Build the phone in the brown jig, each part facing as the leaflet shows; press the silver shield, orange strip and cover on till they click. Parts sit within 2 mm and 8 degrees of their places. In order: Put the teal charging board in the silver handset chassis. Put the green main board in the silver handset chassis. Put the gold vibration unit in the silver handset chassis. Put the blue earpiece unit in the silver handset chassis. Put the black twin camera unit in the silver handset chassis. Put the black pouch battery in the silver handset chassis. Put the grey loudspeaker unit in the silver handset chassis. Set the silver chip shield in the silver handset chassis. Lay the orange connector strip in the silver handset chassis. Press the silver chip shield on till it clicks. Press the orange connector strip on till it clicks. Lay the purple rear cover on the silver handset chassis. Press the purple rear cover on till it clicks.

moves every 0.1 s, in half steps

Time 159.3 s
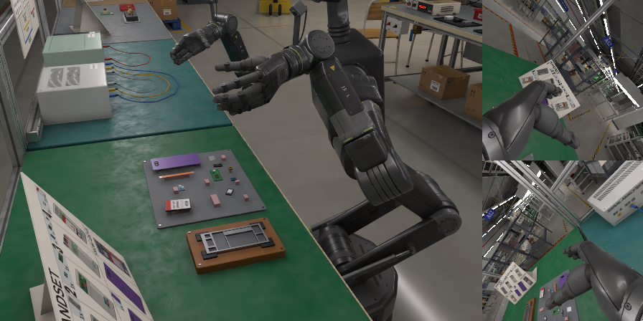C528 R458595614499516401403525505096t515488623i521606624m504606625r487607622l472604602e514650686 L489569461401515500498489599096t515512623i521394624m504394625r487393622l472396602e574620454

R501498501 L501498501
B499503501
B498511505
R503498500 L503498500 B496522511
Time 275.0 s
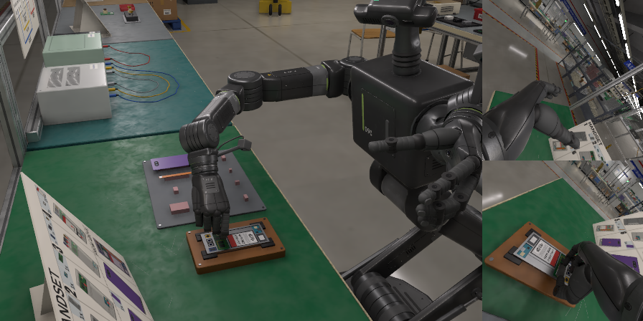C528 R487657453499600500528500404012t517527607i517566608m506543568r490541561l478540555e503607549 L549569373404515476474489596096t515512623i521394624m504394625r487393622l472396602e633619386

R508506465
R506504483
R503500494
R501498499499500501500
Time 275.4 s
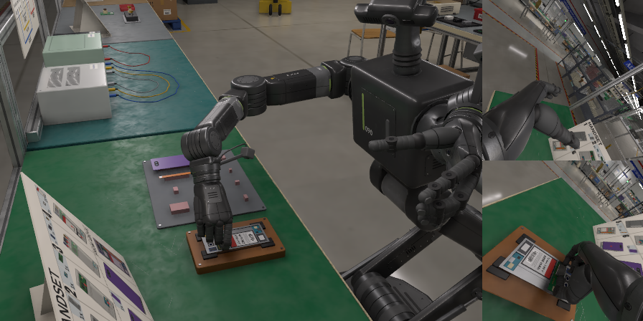C528 R488658448499600499528499404012t517527607i517566608m506543568r490541561l478540555e505608544 L549569373404515476475489596096t515512623i521394624m504394625r487393622l472396602e633619386

hold
hold
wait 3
R501496504
hold
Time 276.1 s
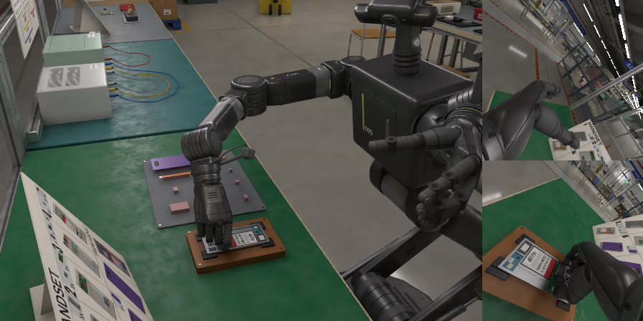C528 R488658447499600499528499404012t517527607i517566608m506543568r490541561l478540555e505608544 L549569373404515476475489596096t515512623i521394624m504394625r487393622l472396602e633619386

R501496504
hold
hold
R500502503499498501500
R499508501
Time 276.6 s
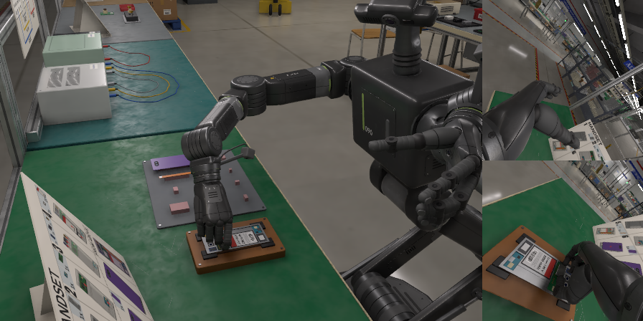C528 R488658448498600498528499404012t517527607i517566608m506543568r490541561l478540555e505608544 L549569373404515476475489596096t515512623i521394624m504394625r487393622l472396602e633619386

R499508501499498499500
R500504503
hold
R503500503
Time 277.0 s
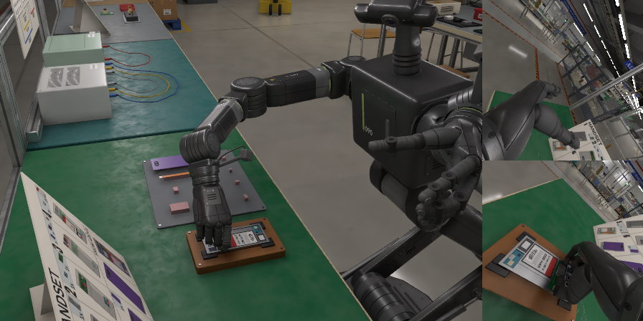C528 R487659448499600498529498404012t517527607i517566608m506543568r490541561l478540555e505609544 L549569373404515476475489596096t515512623i521394624m504394625r487393622l472396602e633619386

hold
hold
hold
Rt500501500i501498499
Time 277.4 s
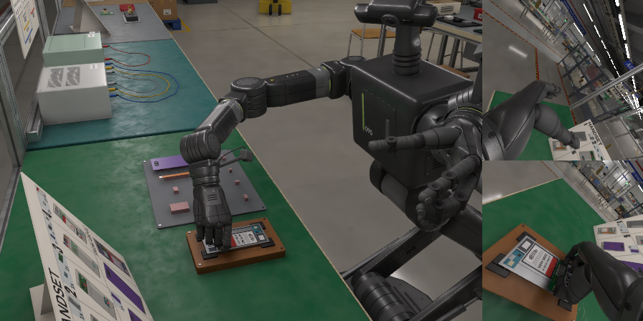C528 R487660448499600498529498404012t517527607i517566608m506543568r490541561l478540555e505609544 L549569373404515476475489596096t515512623i521394624m504394625r487393622l472396602e633619386

Rt500500499i500499500
Rt500499500i500501500
Rt500498500i500502500
Rt500497500i500503500
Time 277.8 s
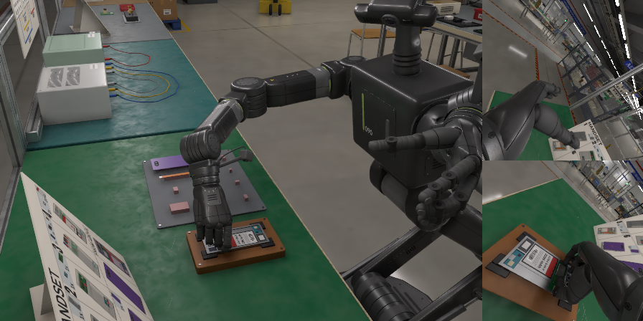C528 R487660448499600498529498404015t517526607i517567608m506543568r490541561l478540555e505609544 L549569373404515476475489596096t515512623i521394624m504394625r487393622l472396602e633619386

Ri499504500m500500503r500500502l500500502
Rm500500504l501499503
Rm500500504r500500502
R500492503r500500502l500500502
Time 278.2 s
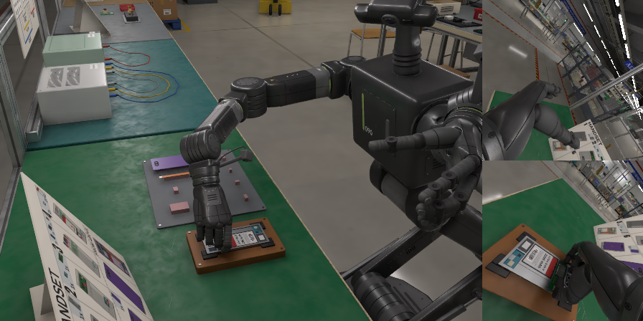C528 R487660448499600498529498404018t517524606i517570608m506543572r490541563l479539557e505609544 L549569373404515476475489596096t515512623i521394624m504394625r487393622l472396602e633619386

R500486503r500500502l500500501
R497476506l500500501
R491468514m500500501r500500502
R485466522501498501500l500500501
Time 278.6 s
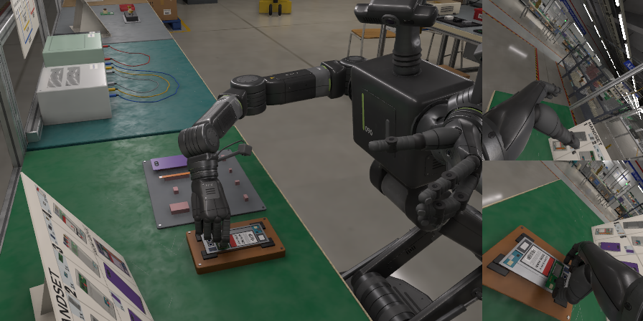C528 R487656448499600498529498404018t517524606i517570608m506543573r490541565l478539559e504608544 L549569373404515476475489596096t515512623i521394624m504394625r487393622l472396602e633619386

R482472525
R486482521501498499500
R491490514
R495494507l501500500
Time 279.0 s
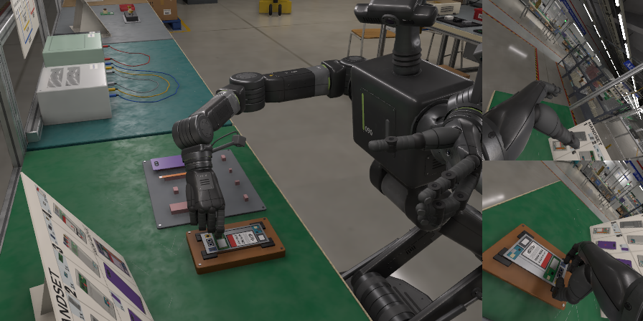C528 R484653452499600499530499405018t517524606i517570608m506543574r490541566l478539559e504606546 L549569373404515476475489596096t515512623i521394624m504394625r487393622l472396602e633619386

hold
hold
hold
R494498522t500505500i501494500
R484498545e490494536
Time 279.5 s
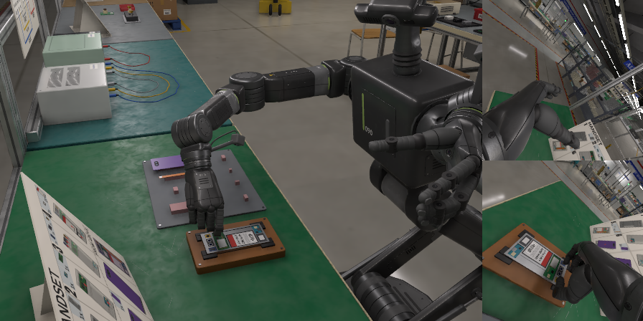C528 R483653454499600499530499405014t517526606i517567608m506543574r490541566l479539559e504606547 L549569373404515476475489596096t515512623i521394624m504394625r487393622l472396602e633619386

R470500577i501495499
R462500598
R456504612t500501500i500499500
R456504612t500501500e490504583
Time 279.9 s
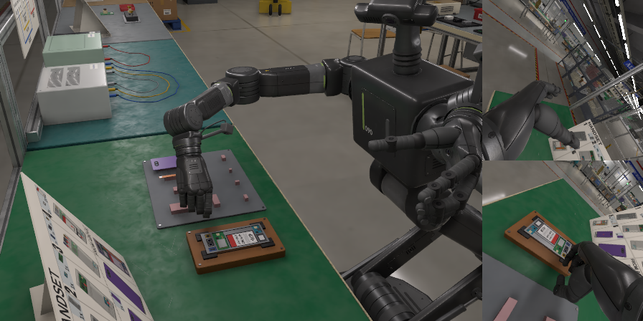C528 R475653472499600499530499404009t517529606i518564608m506543574r490541566l479539559e501607561 L549569373404515476475489596096t515512623i521394624m504394625r487393622l472396602e633619386

R455502610503500500500t500499499i500498499
R455502610t500504498i501493497m500500498r500500498l500500498
R455502610t500501500i499500500m500500501r500499500l500499500
R456504612i499502501l500500501
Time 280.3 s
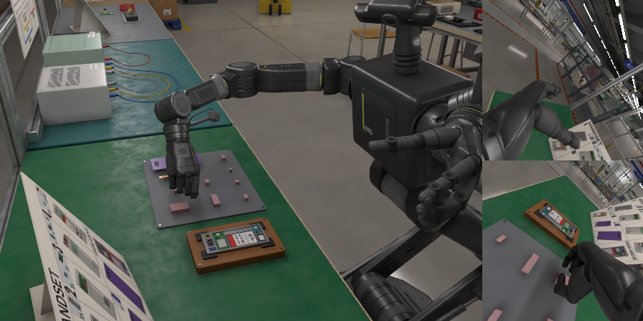C528 R466654492499600500530500404006t517531606i518562607m506543573r490540565l479539559e500608576 L549569373404515476475489596096t515512623i521394624m504394625r487393622l472396602e633619386

R456502612r500500501e506502562
R456502612e508498558
R455502610e509498551
R458504607e508502544
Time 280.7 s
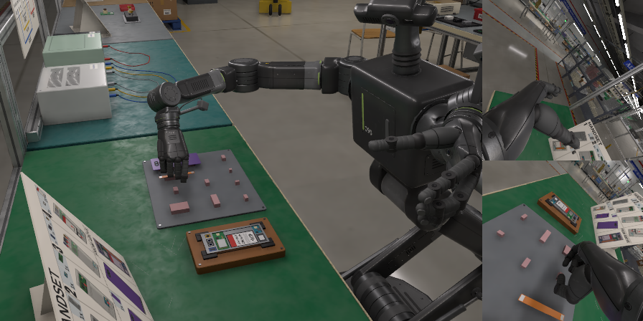C528 R458655513499600500530500404008t517530606i518563608m506543575r490540566l479539560e502608588 L549569373404515476475489596096t515512623i521394624m504394625r487393622l472396602e633620386

R463504592
R472502573
R483498546
R490498528
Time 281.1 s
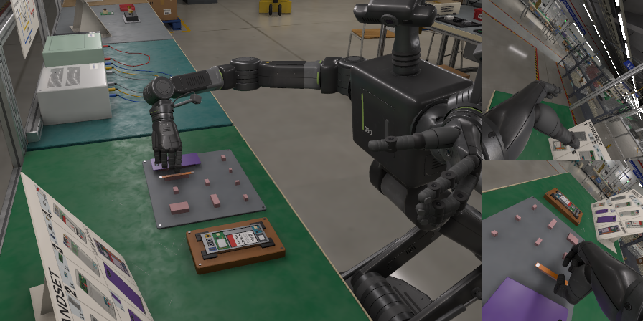C528 R453656525499600500530500405008t517530606i518563608m506543575r490540566l479539560e503609594 L549569373404515476475489596096t515512623i521394624m504394625r487393622l472396602e633620386

hold
hold
hold
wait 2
R503510503
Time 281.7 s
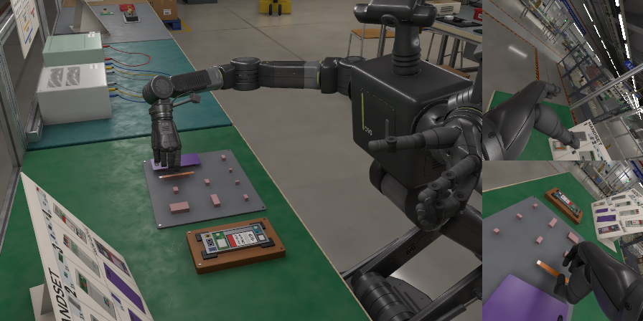C528 R452656526499600500530500404008t517530606i518563608m506543575r490540566l479539560e503609594 L549569373404515476475489596096t515512623i521394624m504394625r487393622l472396602e633620386

R503524503500500497500
R503534503
R504530502
R504520502
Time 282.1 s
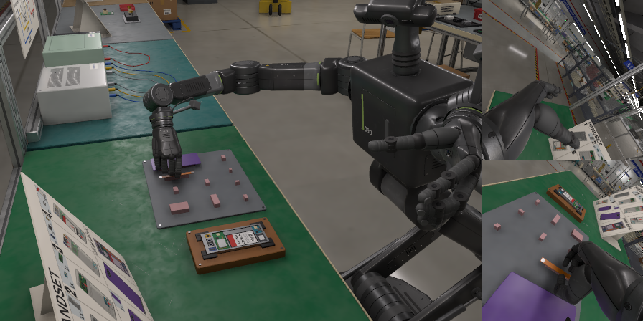C528 R453661526501600500530500405008t517530606i518563608m506543575r490540566l479539560e503611594 L549569373404515476475489596096t515512623i521394624m504394625r487393622l472396602e633620386

R504510502
hold
hold
R500498503
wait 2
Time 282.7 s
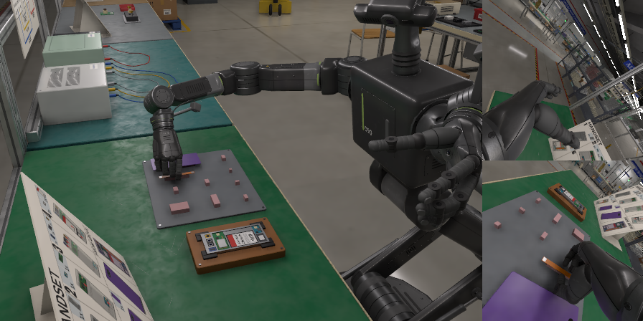C528 R453663526501600500530500404008t517530606i518563608m506543575r490540566l479539560e504612594 L549569373404515476475489596096t515512623i521394624m504394625r487393622l472396602e633620386

Rt500505500i500495500
R501498501
Ri500495500
Ri500495500
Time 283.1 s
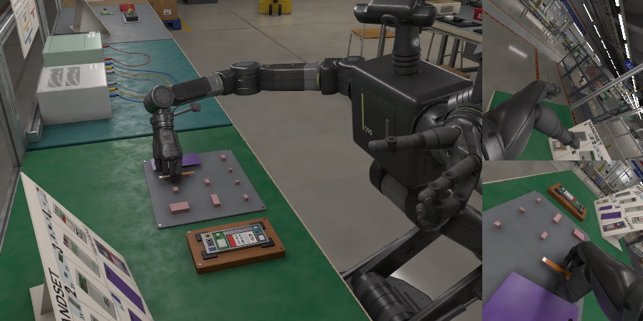C528 R453663526501600500530500404001t517535606i518558608m506543575r490540566l479539560e504612594 L549569373404515476475489596096t515512623i521394624m504394625r487393622l472396602e633620386

Rt500501500i500495500
Rt500502500i501495500
Rt500499499i500499499
Rt500500499i500499499m500500498r500500498l500500498
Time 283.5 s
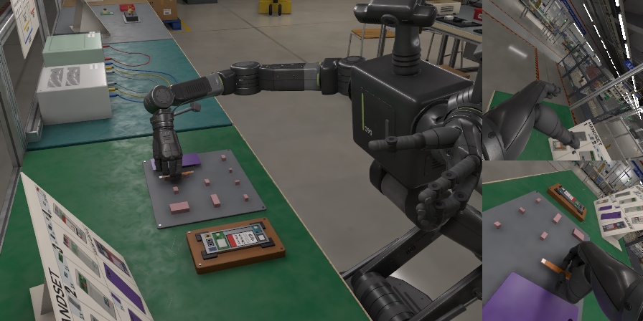C528 R453662526501600500530500404000t517535606i519555608m506543574r490540566l479539560e504612594 L549569373404515476475489596096t515512623i521394624m504394625r487393622l472396602e633620386

Rm500500497r500500497
Rt500502499i500498499m500500497r500500497l500500497
R501496501m500500497r500501498
R501494501r500501498
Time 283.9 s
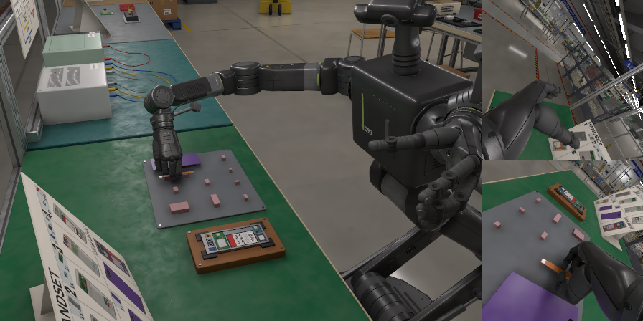C528 R453662526501600500530500404000t517535606i519555608m507543570r490541562l478539557e504612594 L549569373404515476475489596096t515512623i521394624m504394625r487393622l472396602e633620386

R501488501
R501484501
R500480503
R500478503
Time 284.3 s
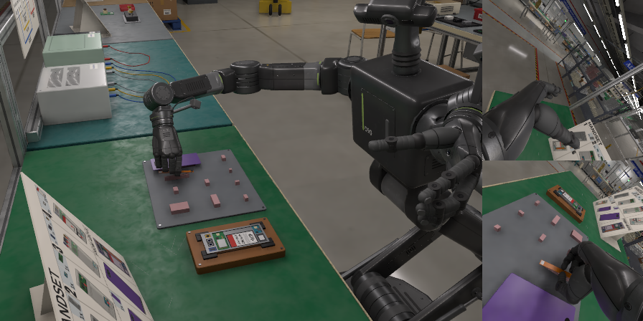C528 R453660526501600500530500405000t517535606i519555608m507543570r490541562l478539556e503611594 L549569373404515476475489596096t515512623i521394624m504394625r487393622l472396602e633620386

R500478503
R501482501
R501486501
hold
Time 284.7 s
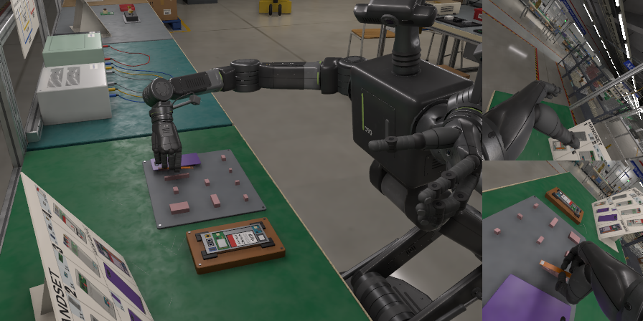C528 R453657526500600500530500404000t517535606i519555608m507543570r490541562l478539556e503610594 L549569373404515476475489596096t515512623i521394624m504394625r487393622l472396602e633620386

hold
hold
R515500484e499492499
R528498463501500499500
R548498434502500496500
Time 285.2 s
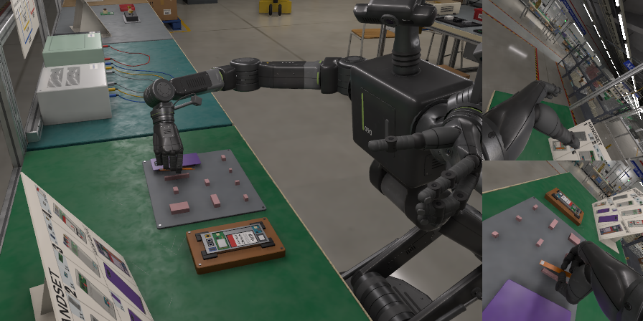C528 R455657523501600501530500404000t517535606i519555608m507543570r490541562l478539556e503609594 L549569373404515476475489596096t515512623i521394624m504394625r487393622l472396602e633620386

R560496414502502493500
R567498402503502492500
R569498403503502492500e489496456
R570498402503502492500e489492450
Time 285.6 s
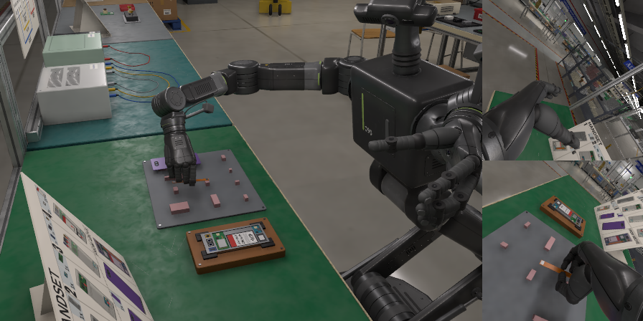C528 R467657506506600503529501404000t517535606i519555608m507543570r490541562l478539556e502609587 L549569373404515476475489596096t515512623i521394624m504394625r487393622l472396602e633620386

R570496402502502493500e491494446
R569496401502502493500e492498439
R567498402503502492500e494498429
R567498402503502492500e497498426
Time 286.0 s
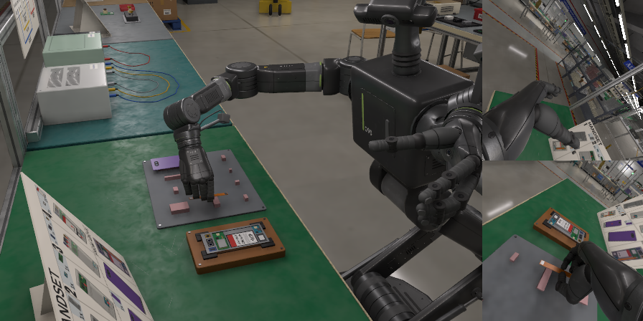C528 R480657487511599505527502404000t517535606i519555608m507543570r490541562l478539556e500608576 L549569373404515476474489596096t515512623i521394624m504394625r487393622l472396602e633619386

R567498402502502493500e500498424
R567498402502504493500e503498418
R562500405502502493500e507500417
R547502421502502493500e510502425
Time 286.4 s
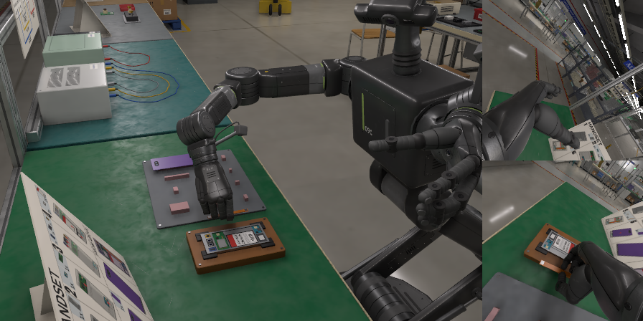C528 R492657468516598507526503403000t517535606i519555608m507543570r490541562l478539556e501608561 L549569373404515476474489596096t515512623i521394624m504394625r487393622l472396602e633619386

R529506443
R514504468
R509504483t501502499l501501499
hold
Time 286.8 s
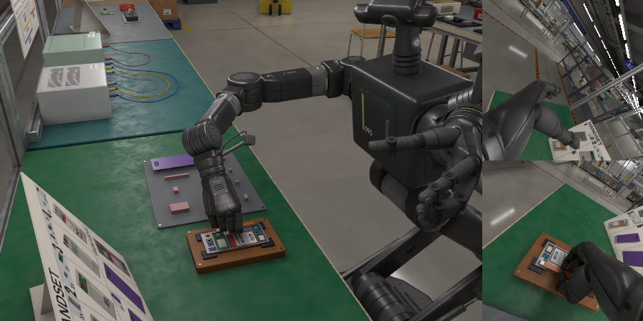C528 R496658460518598508526503403000t517535606i519555608m507543570r490541562l478540556e502609553 L549569373404515476474489596096t515512623i521394624m504394625r487393622l472396602e633619386

hold
hold
hold
hold
R501502501499500501500
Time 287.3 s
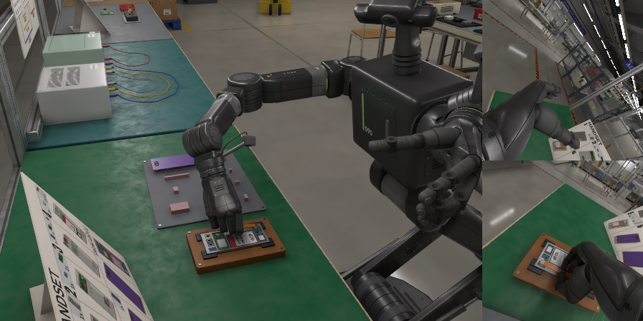C528 R496658459518598507526502403000t518535606i519555608m507543570r490541561l479540555e502609552 L549569373404515476475489596096t515512623i521394624m504394625r487393622l472396602e633619386

R499506501
R499506501498500504500
R499504501
hold
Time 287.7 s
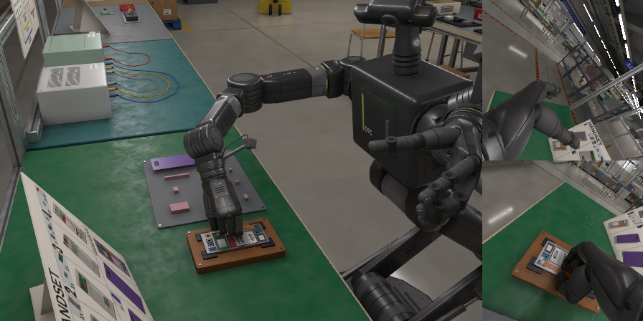C528 R496660459516599507526502403000t518535606i519555608m507543570r490541561l479540555e502609553 L549569373404515476475489596096t515512623i521394624m504394625r487393622l472396602e633619386

hold
hold
Ri500499500
Rt500501500
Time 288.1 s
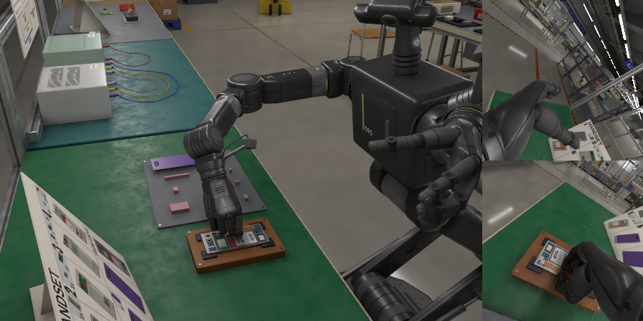C528 R496660459516598507526502403000t518535606i519555608m507543570r490541561l479540555e502609553 L549569373404515476475489596096t515512623i521394624m504394625r487393622l472396602e633619386

Rt500499500i500501500
Rt500498500
Rt500497500i500503500
Ri499505500m500500502r500500502l500500501
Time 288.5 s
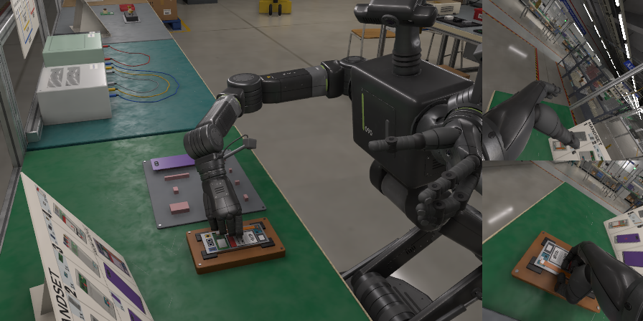C528 R496660459516598507526502403003t518532606i519557608m507543570r490541561l479540555e502609553 L549569373404515476475489596096t515512623i521394624m504394625r487393622l472396602e633619386

Rt500500501i499505500l500500502
Rt500501500m500500502r500500502
R501496501m500500502r500500502l500500502
R501488501m500500502
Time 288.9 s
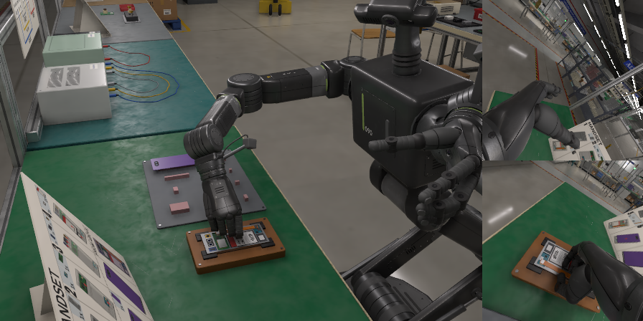C528 R496660459516598507526502403004t518533606i518561608m507543572r490541564l479540558e502609553 L549569373404515476475489596096t515512623i521394624m504394625r487393622l472396602e633619386

R501478504499500501500
R495470513497498508500r500499501l500499501
R489468521494496514500
R485470525492496515500r500499501
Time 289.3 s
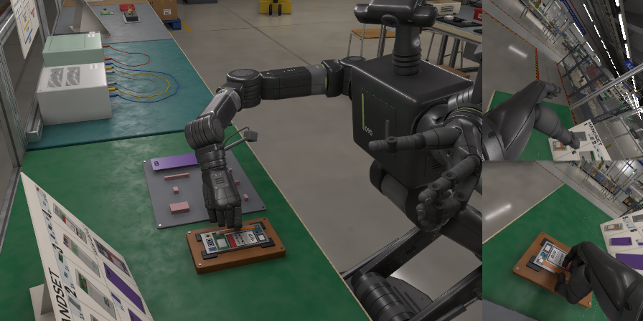C528 R494655461510599504527501404004t518533606i518561608m507543574r490540566l478539559e501607555 L549569373404515476475489596096t515512623i521394624m504394625r487393622l472396602e633619386

R486478524494496514500
R491486517
R494492511497498506500
hold
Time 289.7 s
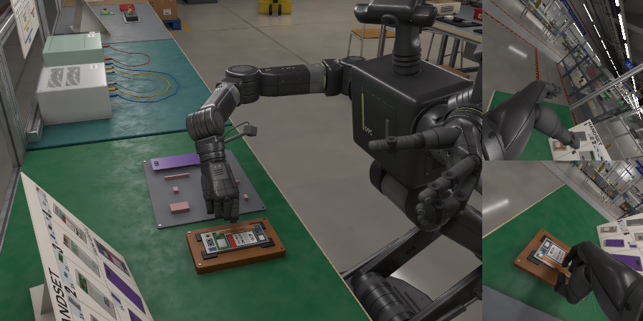C528 R492653464505600502528500404004t518533606i518561608m507543574r490540566l478539559e501605560 L549569373404515476475489596096t515512623i521394624m504394625r487393622l472396602e633619386

hold
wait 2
Rt512506503i500505503m499500506r500500501
Rt534521500i497535510m498511532r499500517l501499506
Rt544538489i501563502m496553551r496527548l497508530
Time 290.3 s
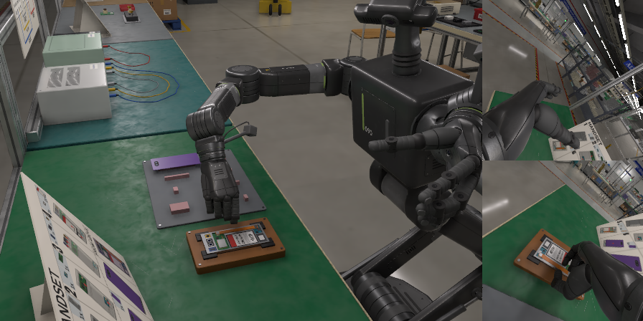C528 R492653464505600502528500404003t533540609i517573614m506543586r490539571l479539561e501605560 L549569373404515476475489596096t515512623i521394624m504394625r487393622l472396602e633619386

Rt533549475i506568484m498597528r493579545l487543544
Rt506550468i510543480m500595492r494597513l478575522
Rt490536475i508518487r496572482l485569496
Rt492515488i504503498m501510492r500521488l495530489
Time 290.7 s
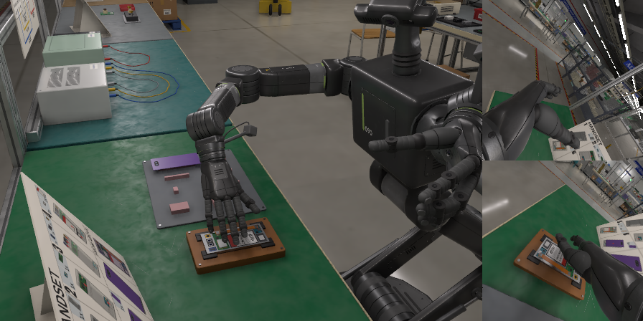C528 R492653464505600502529500404031t563599576i525641599m504649607r483634607l459608597e501605560 L549569373404515476475489596096t515512623i521394624m504394625r487393622l472396602e633619386

Rt496500501i498488511m500493506r500503498l500509493
Rt498485510i491461526m499457519r501480512l501495503
Rt490471514i491431526m500413501r504430509l507462511
Rt478461508i496427513m502410464r506408474l515429492
